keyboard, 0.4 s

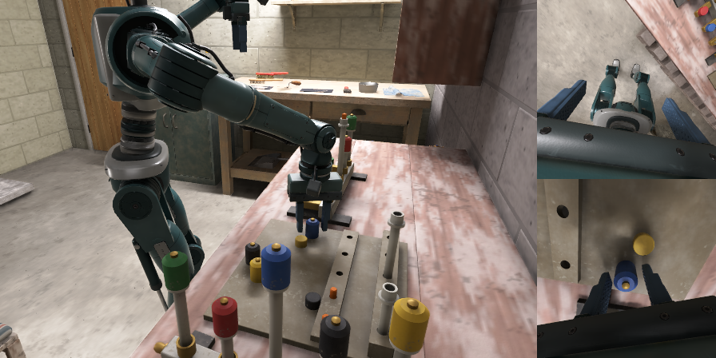R 97 420 694, 0 100 0, -100 0 -8, 45. L -89 69 1168, 0 100 0, 25 0 -97, 110. Base. Camera 458, 0 40 92, 100 0 0

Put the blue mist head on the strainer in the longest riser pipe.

R> f1 x40
